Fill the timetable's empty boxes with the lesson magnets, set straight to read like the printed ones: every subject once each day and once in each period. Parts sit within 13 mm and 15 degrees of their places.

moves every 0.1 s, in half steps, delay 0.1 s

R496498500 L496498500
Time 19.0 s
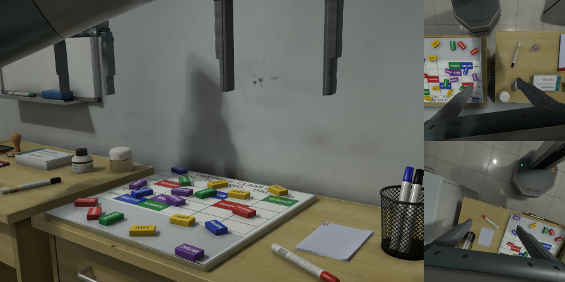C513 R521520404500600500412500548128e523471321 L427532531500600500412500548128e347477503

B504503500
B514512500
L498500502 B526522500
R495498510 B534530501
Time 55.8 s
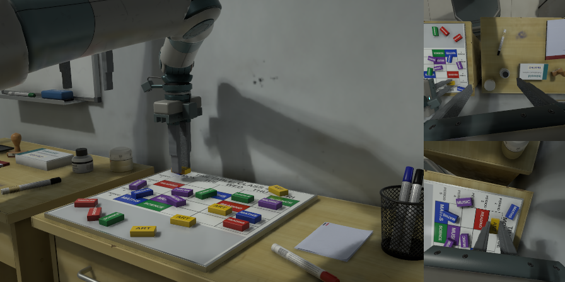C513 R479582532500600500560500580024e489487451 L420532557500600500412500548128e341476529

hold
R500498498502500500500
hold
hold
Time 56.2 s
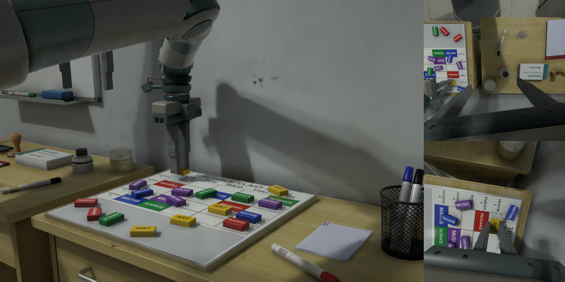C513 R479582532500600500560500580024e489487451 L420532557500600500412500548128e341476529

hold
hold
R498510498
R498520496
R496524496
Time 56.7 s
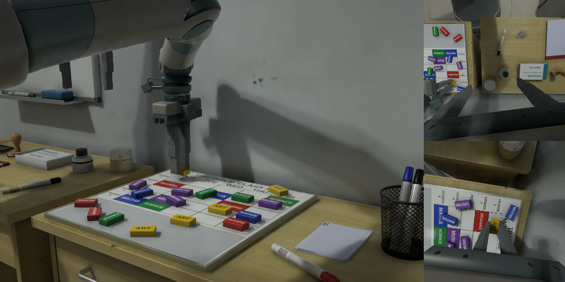C513 R479584532500600500560500580024e489488451 L420532557500600500412500548128e341476529

R498520496
R498512498
R498506498498500498506
hold
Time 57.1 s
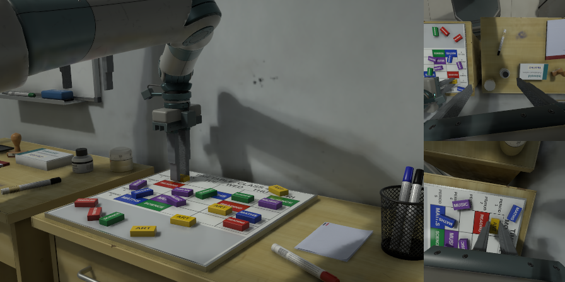C513 R479586532500600500560500580025e489490452 L420532557500600500412500548128e341476529

hold
hold
R498494498
R498476498
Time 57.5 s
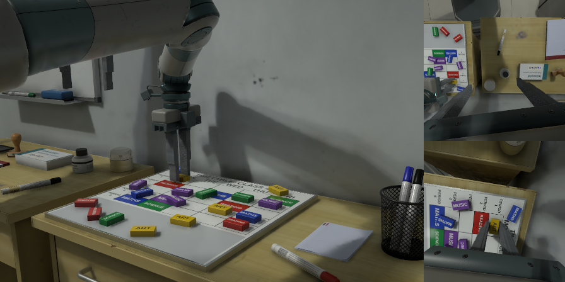C513 R479587532501600500560500580030e488490452 L420532557500600500412500548128e341476529

R498458496
R501456484502498500500
R503466466500496500506e518474477
R505478434500490500500e538466453
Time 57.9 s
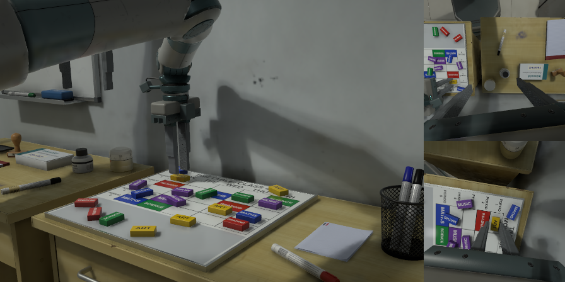C513 R479581530501600500559499580035e490485449 L420532557500600500412500548128e341476529

R508486402500482500500e556464432
R510496382500478502500e565466415
R508506376500478502500e563476413
R506514398498482502500e548492434
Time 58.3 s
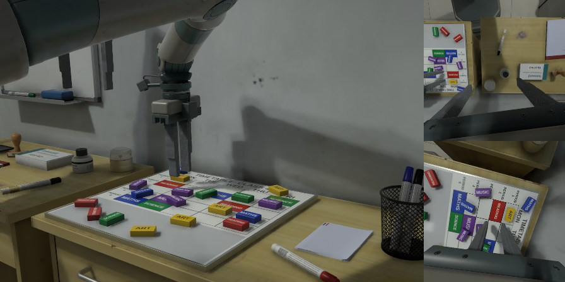C513 R481580513501600501550499587036e501478436 L421532557500600500412500548128e340476529

R504514430498488500500e532504456
R501510462498492500500e516508481
hold
hold
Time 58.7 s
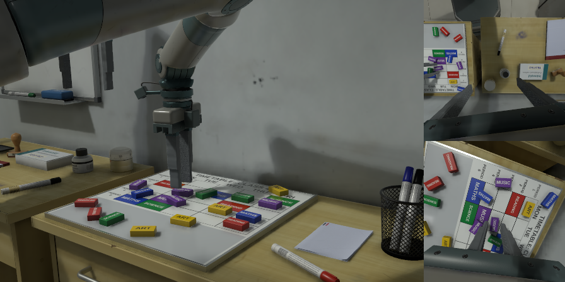C513 R482582504501600500545500589036e505478430 L421532557500600500412500548128e341476529

hold
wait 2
R500510500
R500520500
R500526500
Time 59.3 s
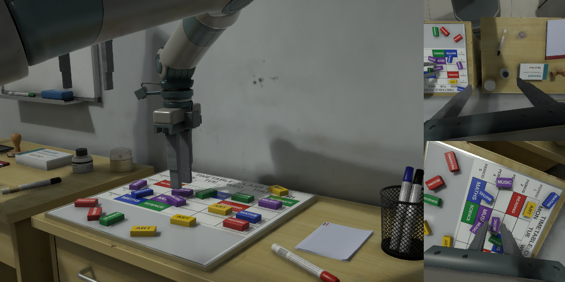C513 R482583504500600500545500589036e505479430 L421532557500600500412500548128e341476529

R498520500500502500494e503530506
R498512500
hold
hold
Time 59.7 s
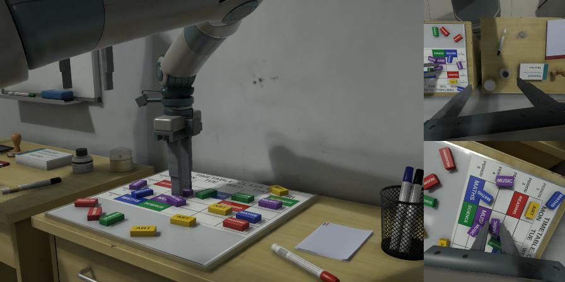C513 R482586504500600500545500589030e506482430 L421532557500600500412500548128e341476529

R498498498500500500492
hold
R498496498
R500478500
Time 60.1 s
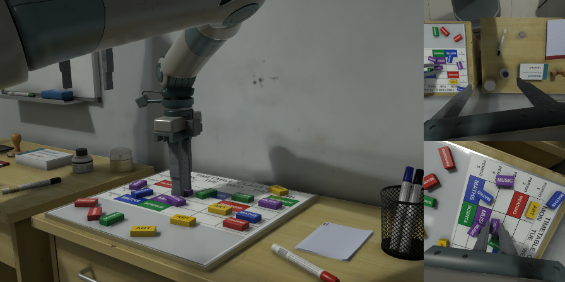C513 R482587504500600500545500589024e506482430 L421532557500600500412500548128e341476529

R500460500500498500497
R502460500500486500500
R508472501500468500500
R518482503500436500500e504508496
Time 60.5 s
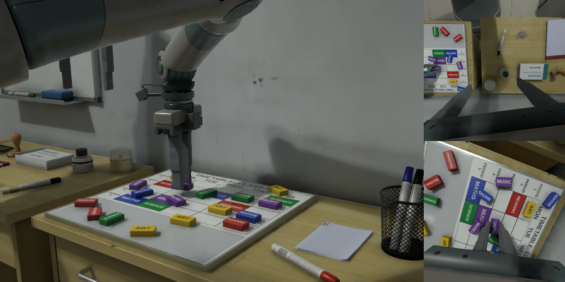C513 R482582504500600500541500591024e506480429 L421532557500600500412500548128e341476529

R528486506500406500500e506516497
R534488507500384500500e508522497
R538492507500372500500e508526497
R537494509500368500500e508530497
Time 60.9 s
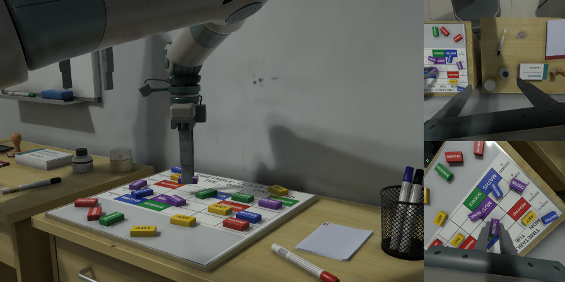C513 R487579505500600500488500599024e508483427 L421532557500600500412500548128e341476529

R537496509500366500500e506530500
R537496509500368498500e504526504
R538498507500370498500e504526502
R536498507500370498500e501524506
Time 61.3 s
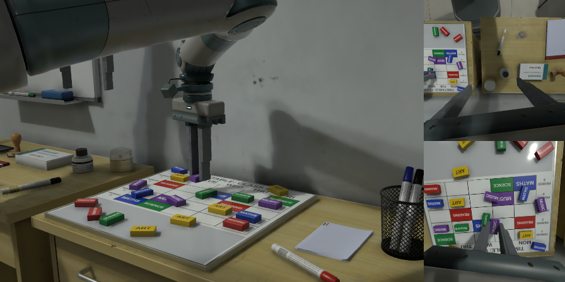C513 R495579507500600500416500555024e509487427 L421532557500600500412500548128e341476529

R535500509500372500500e501528506
R535502509500372500500e499526510
R535504509500372500500e499528508
R535506509500372498500e499530508
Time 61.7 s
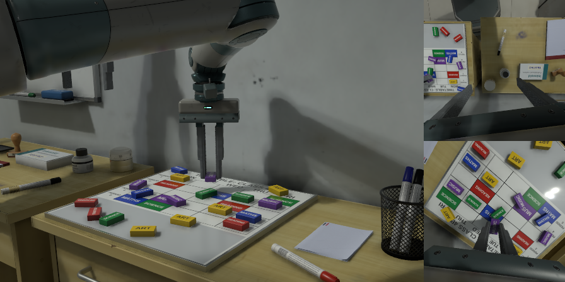C513 R501580509500600500401500483024e510491427 L421532557500600500412500548128e340476529

R535510509500374498500e497528510
R530508506500392498500e497526510
R522508504500420500500e495518512
R512504503500452500500
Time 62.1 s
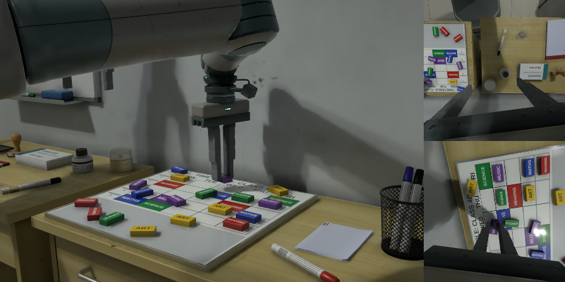C513 R506581511500600500428500431024e510495427 L421532557500600500412500548128e341476529

hold
hold
hold
hold
